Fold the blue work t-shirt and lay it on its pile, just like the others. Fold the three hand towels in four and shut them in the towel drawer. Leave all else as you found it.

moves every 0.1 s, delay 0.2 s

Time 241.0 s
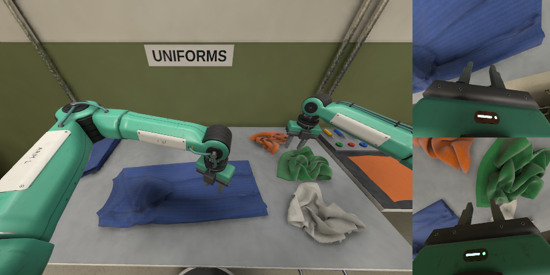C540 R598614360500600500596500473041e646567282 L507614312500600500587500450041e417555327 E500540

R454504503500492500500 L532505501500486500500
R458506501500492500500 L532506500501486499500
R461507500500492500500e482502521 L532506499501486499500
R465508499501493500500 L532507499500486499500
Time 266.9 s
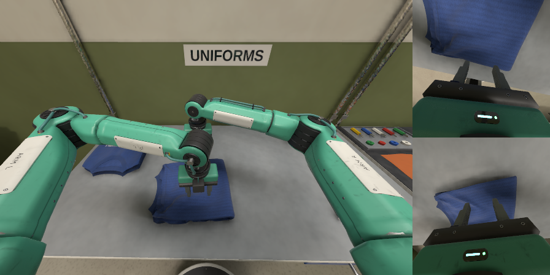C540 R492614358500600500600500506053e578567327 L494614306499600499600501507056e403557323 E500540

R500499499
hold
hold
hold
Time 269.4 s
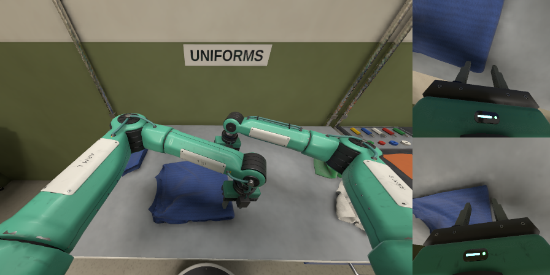C540 R519632358486599498599514506049e608579315 L523632303486599499599514506050e442566329 E500540

R499499499
L499499499
hold
R499503499 L498503498
R499510499 L497510498
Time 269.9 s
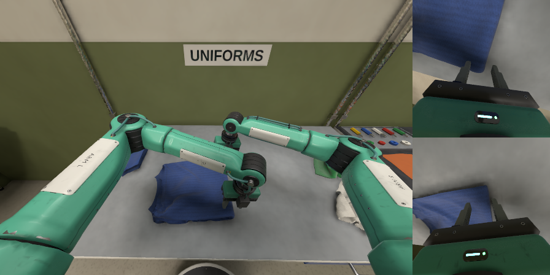C540 R519632359486599499599514506049e608579315 L523632303486599499599514506050e442566329 E500540

R499516500 L497516497
R499518500 L497518497
R499517500 L497518497
R499516499 L496517497
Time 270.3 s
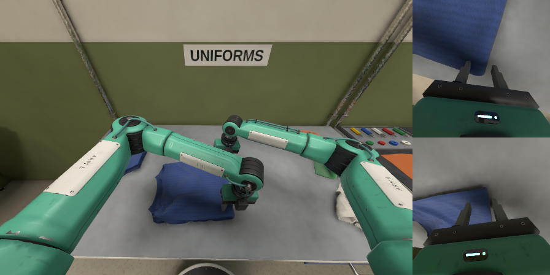C540 R519638359486599498599514506049e607582315 L522638302486599499599514506050e442569329 E500540

R499513499 L496513497
hold
hold
hold
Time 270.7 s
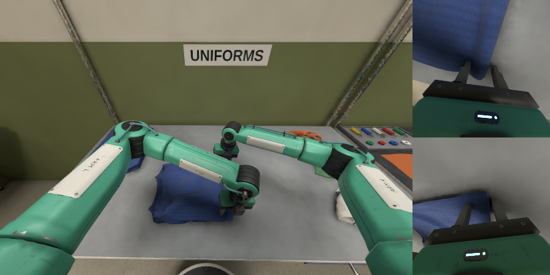C540 R518643359486599498599514506049e607585314 L521643302486599499599514506050e441572328 E500540

L500500499
hold
R499500499
R499501499 L499501499
R499502499 L499502499
R499502499 L499502499
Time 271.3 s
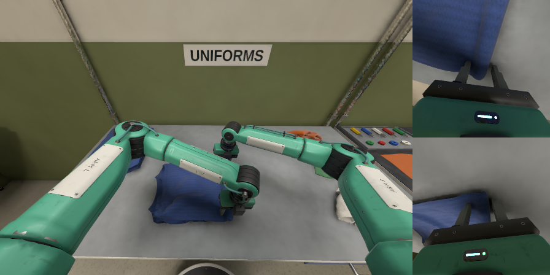C540 R518644359486599499599514506049e607585314 L521643302486599499599514506050e441572328 E500540

L499502499
R499501499
L499501499
R500502499
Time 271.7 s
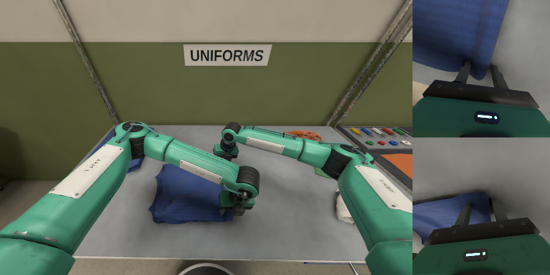C540 R518644359486599499599514506049e607585314 L521644302486599499599514506050e442573328 E500540

L499502499
R499501499500500499496 L499502499500500500496
R499502499 L498502499
R498502499500500500495 L497501499500500499495
R498502499 L497501499
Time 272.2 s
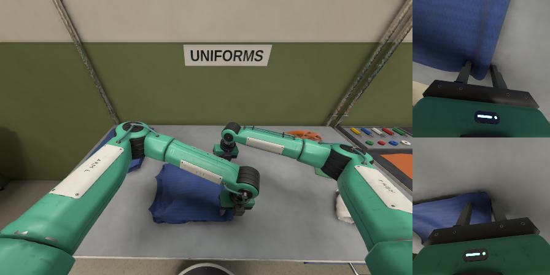C540 R518645359486599499599514506045e607585315 L521644302486599499599514506046e442573329 E500540

R498502499500500499495 L498502499500500499495
R497502499 L497502499
R498502499500500499494 L497502499500500499493
R497502499 L497502499
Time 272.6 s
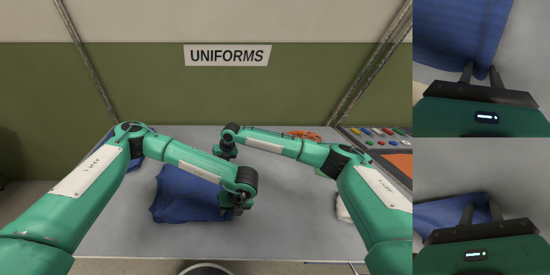C540 R517644359486599499599514506037e606585315 L520644302486599499599514506038e441573329 E500540

R498502499500500499495 L498502499500499499496
R498502499 L497502499
R498503499500500499494 L497502499500500500493
R497502499 L497502499
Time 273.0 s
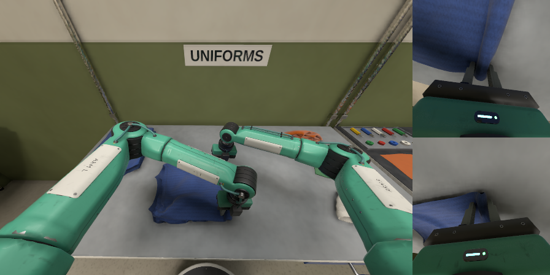C540 R516644359486599499599514506029e605585315 L519644302486599499599514506030e439573329 E500540

R497502499500500500494 L496502499500500500494
R497502499
R497502499500500499494 L496502499500500499493
R496502499 L495502499
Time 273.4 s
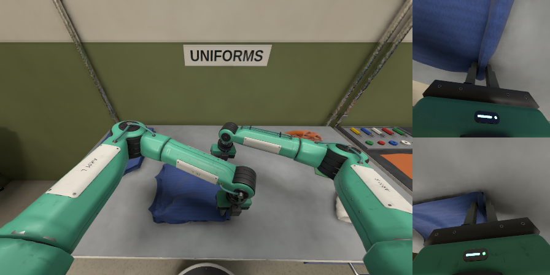C540 R515644359485599499599515506021e604586316 L518644302486599500599514506021e439572329 E500540

R497503499500501499491 L495502500500500500492
R497502499500501500491 L496502500500500500492
R499503499500500500494 L497503500500500500494
R500503499500500500494 L498503500500500500494
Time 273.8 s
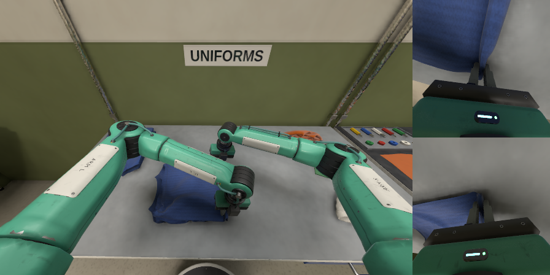C540 R514644359486599499599514506011e604585316 L517643302487599500599513506011e438572329 E500540

R500502499500500499495 L498502500500500501495
R500502499500500499495 L498502500500500501495
hold
hold
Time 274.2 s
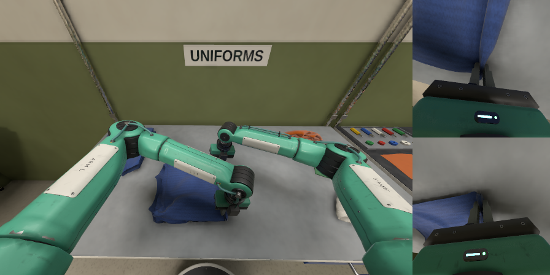C540 R514644359486599499599514507009e604585316 L517643302486599499599514506009e438572329 E500540

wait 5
R498490499 L497490499
R496476499500500499500 L495477499500499499500
R493469499500500496500 L493470499500499496500
R491467499500500494500 L491469498500500494500
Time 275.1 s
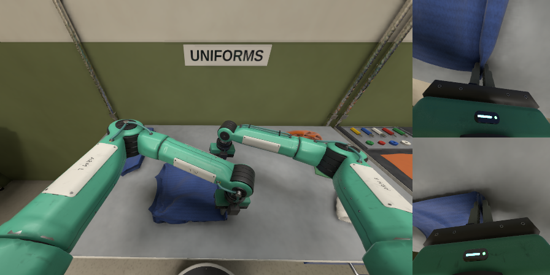C540 R513639359486599499599514506007e603583316 L516639302487599499599513506008e436569329 E500540

R489468499501500493500 L489469498500500493500
R488469498501500493500 L488470498500500493500
R487470498500500494500 L488470498500499494500
R487470499500500495500 L488471498500499496500
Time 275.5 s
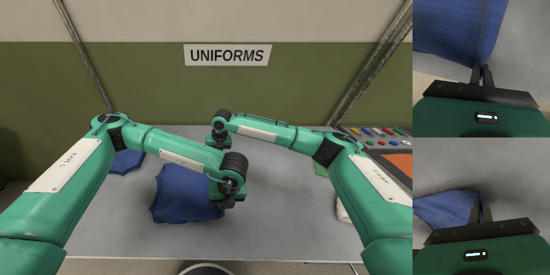C540 R510626358496600500600504506007e597575321 L512626301497600500600503506008e426564329 E500540

R487470499 L487471499
R486470498e485482506 L487471498
R486470498 L486471498
R486471498 L485471498
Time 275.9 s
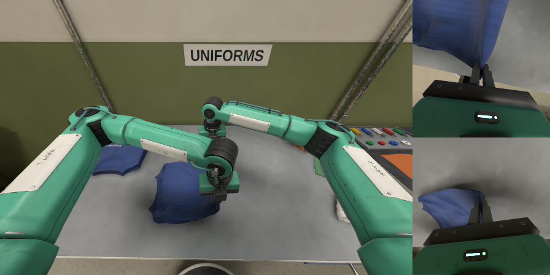C540 R504613358500600500600500506007e590568324 L507613301500600500600500507008e418557327 E500540

R485471498 L485471498
R484471498 L485471498
R484471498 L485471498
R485471498 L485472498
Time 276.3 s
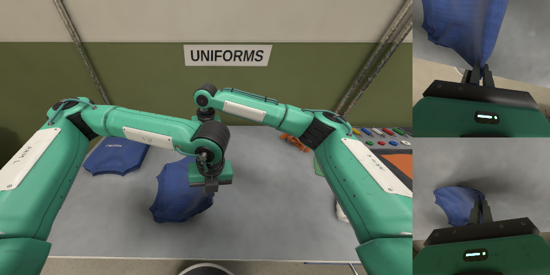C540 R498601358500600500600500506007e583561326 L500601300500600500600500507008e411550325 E500540

R485471497 L485472498
R484471498e483476501 L484472498
R483472498e484468499 L484472498
R485473498e484474499 L485474497
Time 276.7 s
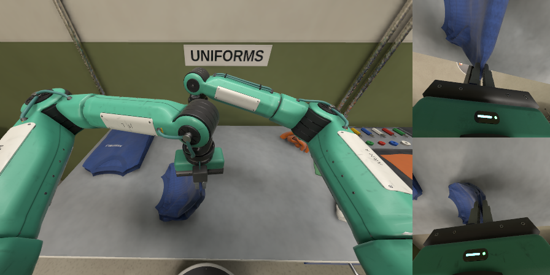C540 R491589357501600500600499506007e576553327 L494589300500600500600500507008e404544322 E500540

R491483498e488488500 L491484498
L497495499
L501499500
hold
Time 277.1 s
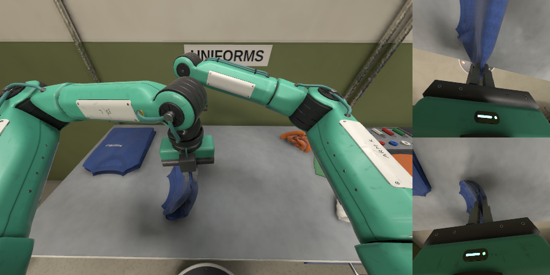C540 R487582357501600500600499506007e572546327 L489582300500600500600500507008e400540320 E500540

hold
R500498498
R500498498 L501500498
R501498498 L501500498
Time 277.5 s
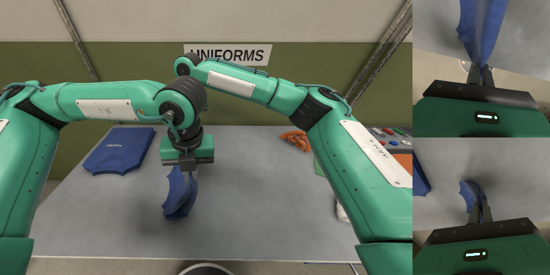C540 R487582357501600500600499506007e572546327 L489581300500600500600500507008e400540320 E500540

hold
L501499498
hold
hold
hold
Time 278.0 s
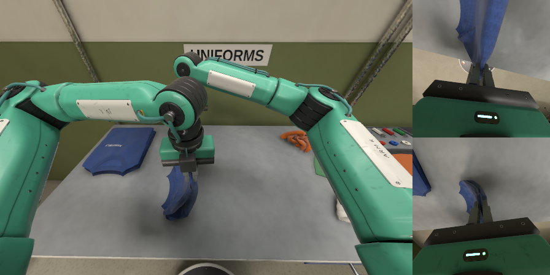C540 R487582357501600500600499506007e572546327 L490582299500600500600500507008e401540320 E500540

hold
R500496499 L500496499
R500490499e499492500 L500490499e498490499
R501482498e500483500 L501483499e498482499
R501476498e499479500 L501477498e499479500
R501473498e498478500 L501473498e499479500
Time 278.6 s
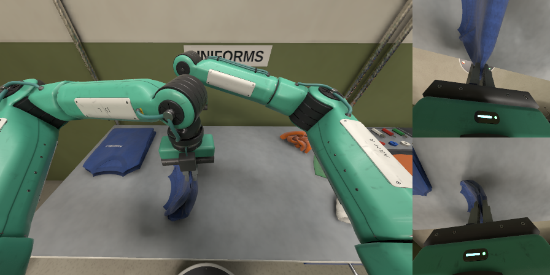C540 R487581357501600500600499506007e572545326 L490581299500600500600500507008e400539319 E500540

R500475499e498479500 L501474499e499479500
R500478499e499481500 L500478499e499481500
R500480499e499481500 L500480499e499482500
R501480499e499481500 L500480499e499483500
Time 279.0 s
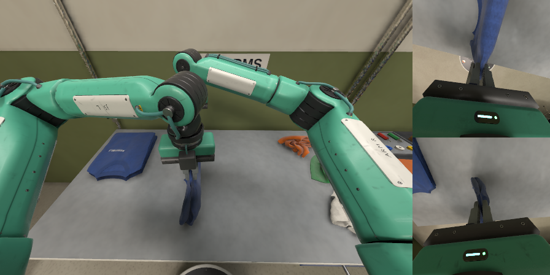C540 R487580357501600500600499506007e572545327 L490580299500600500600500507008e400538319 E500540

R501480499e499482500 L501480498e499483500
R501482499e499484501 L501482498e499484500
R500481499e499483501 L501482499e499484500
R500481499e499482501 L500481499e499484500
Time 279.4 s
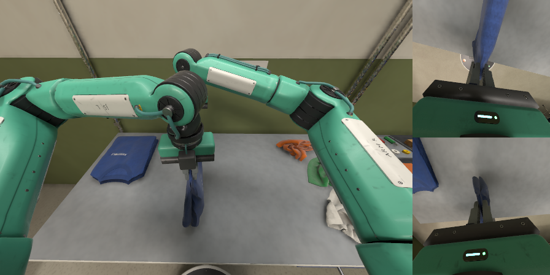C540 R487580357501600500600499506007e572544327 L490579299500600500600500507008e400538319 E500540

R501481499e500482501 L500482499e499484501
R501486498e500485501 L501486498e499486501
L501493498
R501498499
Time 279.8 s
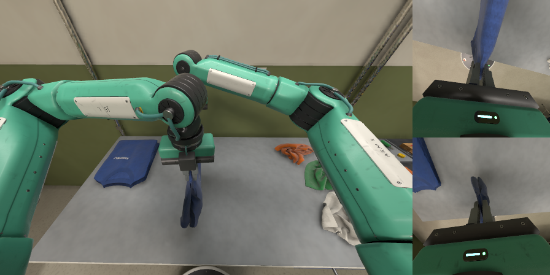C540 R487581357501600500600499506007e572545327 L490581299500600500600500507008e401539320 E500540

hold
hold
R500498498
hold
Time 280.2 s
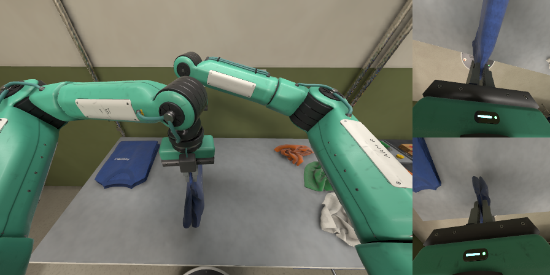C540 R487581357501600500600499506007e572545326 L490581299500600499600500507008e400539319 E500540

hold
hold
hold
hold
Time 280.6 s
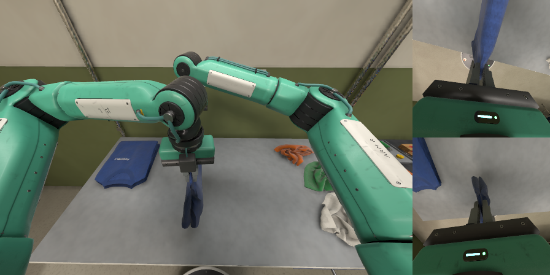C540 R487581357501600500600499506007e572545327 L490581299500600500600500507008e400539320 E500540

hold
hold
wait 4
R506499499500505500500 L497499499500505500500
R512499498500509500500 L494499499501510500500
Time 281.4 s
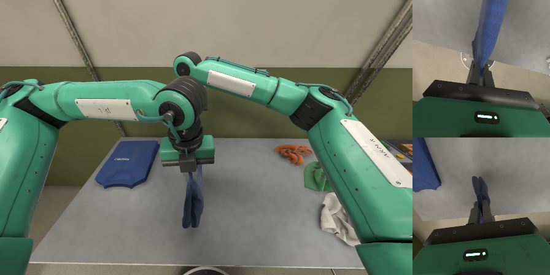C540 R487581357501600500600499506007e572545327 L490581299500600500600500507008e400539320 E500540

R515498498500511501500 L492499500501511500500
R515498498500511500500 L492499500500511500500
R514499497500511500500 L493499499500511500500
R514499497500511500500 L492499500500512500500
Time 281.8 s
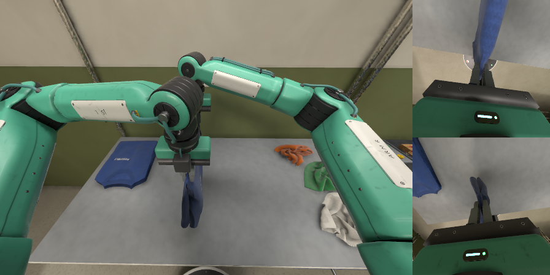C540 R491581356500600500600500493007e578546326 L487581300500600500600500494008e397541319 E500540

R514499496500511500500 L492499500500512500500
R514499496500512500500 L492499500500511500500
R514499495500512500500 L493499501500511500500
R514498494500511500500e512497497 L493499501500512501500
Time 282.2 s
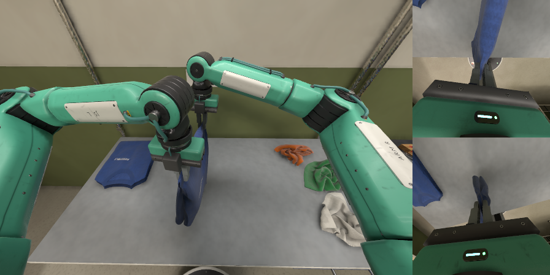C540 R497581355500600500597500477007e584546325 L483581300500600500597500476008e394544318 E500540

R514498493500511500500 L493499501500512501500e489497495
R514498493500512500500 L492499501500511500500e487490491
R513499492500511500500 L493499501500511500500e489495493
R513499491500511500500 L493499501500511500500
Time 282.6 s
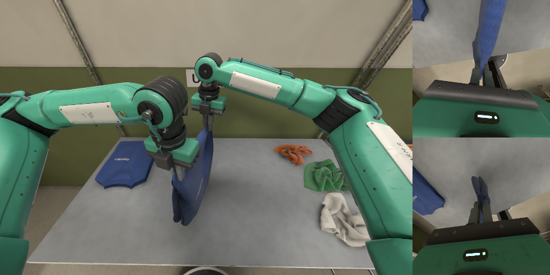C540 R503582353500600500592500460007e590546323 L480582301500600500592500460008e389543315 E500540

R513499491500511500500 L493499502500511500500
R513499490499512500500 L494499503500512500500
R512499489499512500500 L494499502501512500500
R512499488500511500500 L494499502501511500500
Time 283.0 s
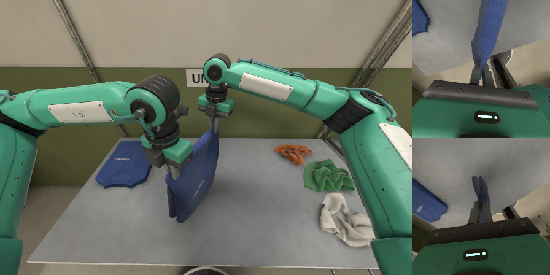C540 R509582350500600500584501446007e596546321 L477582303500600500584500446008e386544314 E500540

R511498487500511499500 L495499501500511500500
R511498486500511499500 L495499501500511500500
R511499486500511500500 L495499502500511500500e493498495
R511499485500512500500 L495499502500512500500e492489492
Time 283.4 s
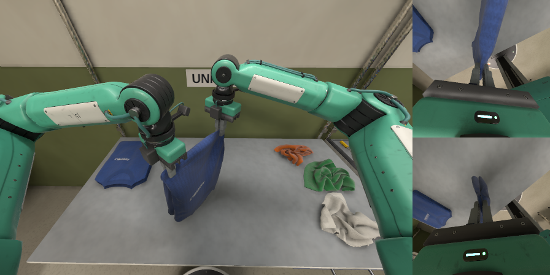C540 R513581345500600500573500432007e601546319 L474582304500600500573500432008e384546313 E500540

R510499484500512500500 L496499501500512500500e493494494
R509499484500511500500 L496498501500511500500e496501497
R509499484499511500500 L496499502500511500500
R509498483499511500500 L497499502500512500500
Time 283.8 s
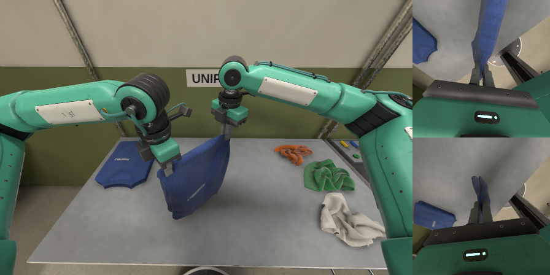C540 R518582339500600501561501421007e607545317 L472582305500600500561500421008e381544310 E500540

R509499482500511500500e511495493 L498500501500512500500
R508499481500512500500 L498499501500511501500
R508498480500512500500 L498499500500511501500
R507499480500511500500 L498499500500511500500
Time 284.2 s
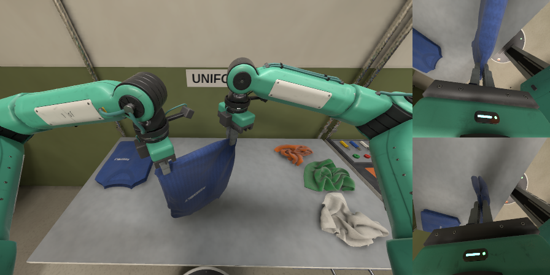C540 R522582332500600500547500412007e612544313 L471582306500600500546500411008e380546310 E500540

R507499480500511500500 L499499501500511500500
R506499480499511500500 L499499501500512500500e498497498
R505498479499511500500 L500499501500512500500e498489496
R505498479500512500500 L500499501501511500500
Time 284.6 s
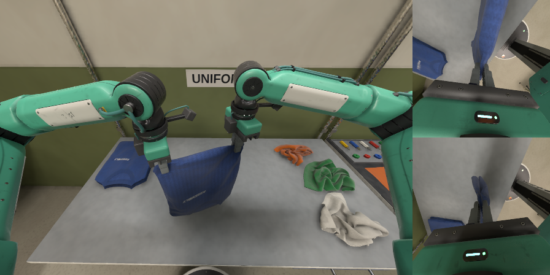C540 R525582324500600501531501405007e616543311 L470582307500600500531500405008e380546310 E500540

R505498479500512500500 L501499500501511500500
R504499479500511500500 L501499500500512500500
R504499478500511500500 L502499501500512500500
R503499479499511500500 L502499501500510500500
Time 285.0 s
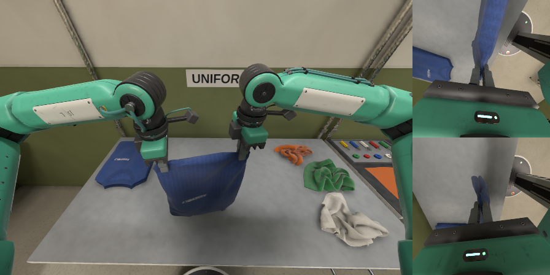C540 R527581315500600500514500401007e618541309 L470582308500600501514501401008e379545310 E500540

R502499486499507500500 L501499500500506500500
hold
hold
hold
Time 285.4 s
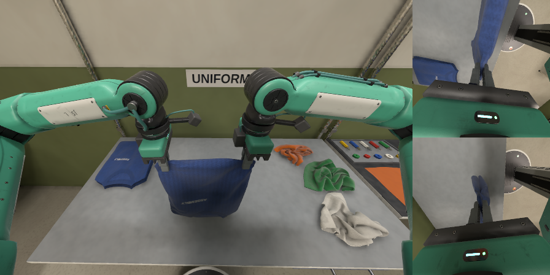C540 R528581309500600500502500400007e619540307 L471582309500600500502500400008e380546310 E500540

hold
L500499498500501500500
R500500499
hold
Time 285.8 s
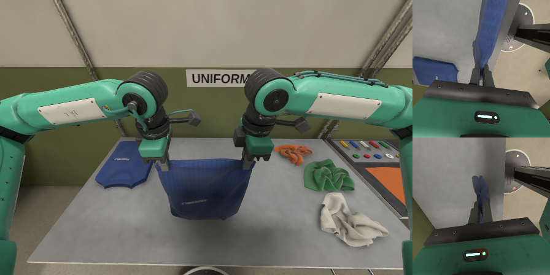C540 R528582309500600500502500400007e619540307 L471582309500600500502500400008e380546310 E500540

L500499499
hold
hold
hold
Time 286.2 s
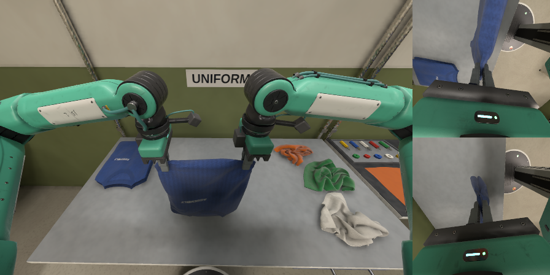C540 R528582309500600500502500400007e619540307 L470582309500600500502500400008e380546310 E500540

hold
B500501500
B501506500
B503514500
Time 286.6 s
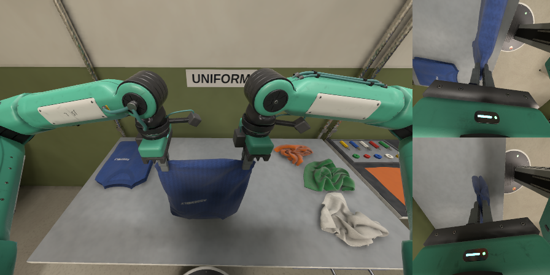C540 R528582309500600500502500400007e619540307 L470582309500600500502500400008e380546310 E500540

B504523500
R495499500 B506532500
B507539500
B509546500
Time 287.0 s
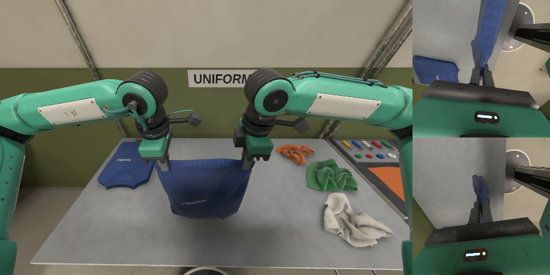C540 R527582309499600500502500400007e616540308 L470581309499600500502500400008e376546311 E500540

B509552500
B510557499
B511561499
B512565500
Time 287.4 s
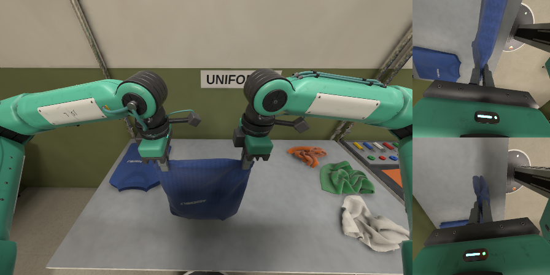C540 R528582309499600500502500400007e616540308 L470582309500600500502500400008e376546311 E500540

B513568500
B513570500
B513570500
B513569500
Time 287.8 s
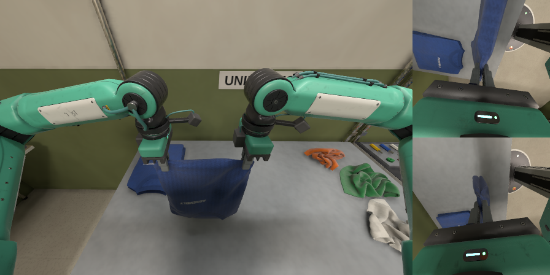C540 R528582309500600500502500400007e615540308 L470582309500600500502500400008e376546311 E500540

B512567500
B512564500
B511560499
B510556499
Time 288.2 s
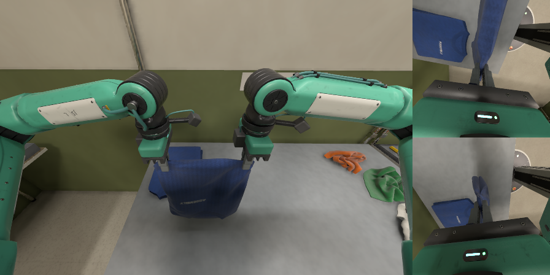C540 R528582309500600500502500400007e616540308 L471582309500600500502500400008e377546311 E500540

B509550500
B508544500
B507537500
B505529500
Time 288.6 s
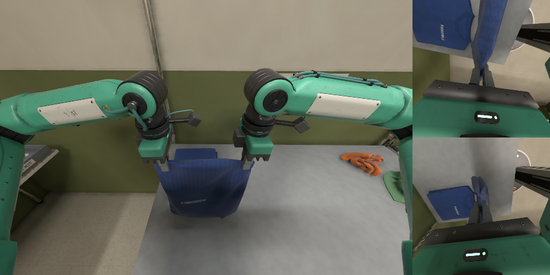C540 R528582309500600500502500400007e618540308 L471582309500600500502500400008e379546311 E500540

B504520500
B502512500
hold
hold
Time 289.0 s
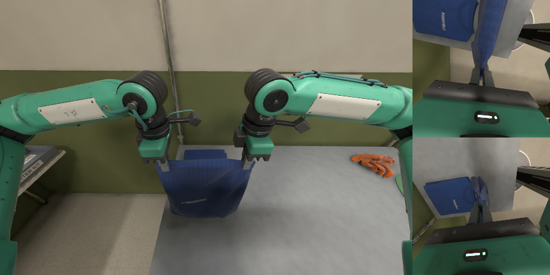C540 R528582309500600500502500400007e620540307 L471582309500600500502500400008e381546310 E500540

B500500500
hold
hold
hold
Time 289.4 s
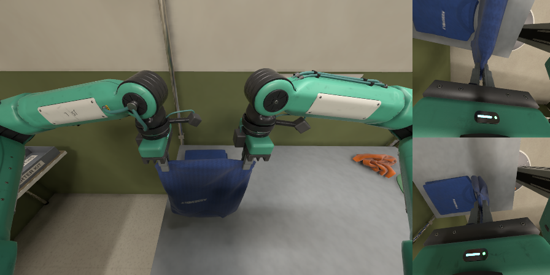C540 R528582309499600500502500400007e619540308 L470581309500600500502500400008e379546310 E500540

hold
hold
hold
hold
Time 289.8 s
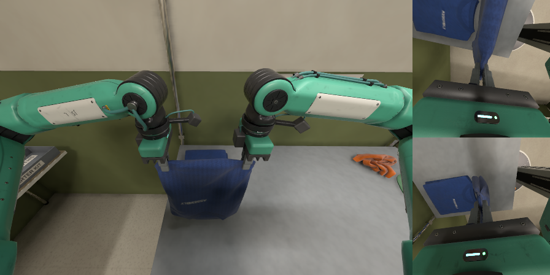C540 R528582309500600500502500400007e619540308 L471582309500600500502500400008e380546310 E500540

hold
hold
hold
hold
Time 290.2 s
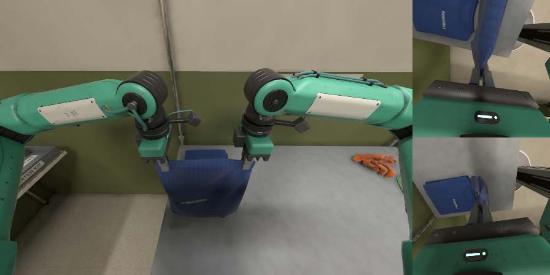C540 R528582309500600500502500400007e619540308 L470582309500600500502500400008e380546310 E500540

hold
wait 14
R500499500 L500499500
R500499506 L500499506
R501500513 L500500513
